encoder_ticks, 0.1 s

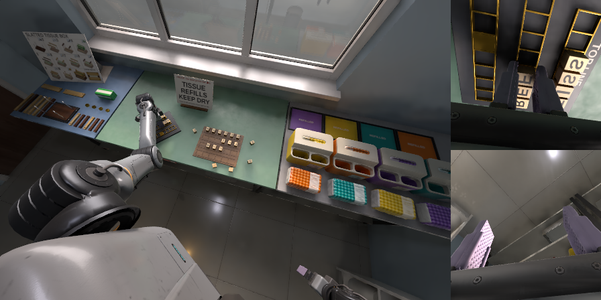R joints 8 71 -40 118 -71 -31 121, 280 -369 887, 0 0 -100, 0 100 0, 94. L joints 15 23 58 60 8 -87 -82, 297 722 838, 0 0 -100, 22 98 0, 23. Torso joints 543. Base. Head 45 66. Camera 202 42 1653, 29 29 -91, 71 -71 0
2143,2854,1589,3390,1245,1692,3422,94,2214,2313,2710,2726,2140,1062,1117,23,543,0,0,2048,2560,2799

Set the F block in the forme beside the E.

2144,2854,1589,3390,1244,1692,3422,94,2214,2313,2710,2722,2139,1065,1117,36,542,0,0,2048,2559,2799
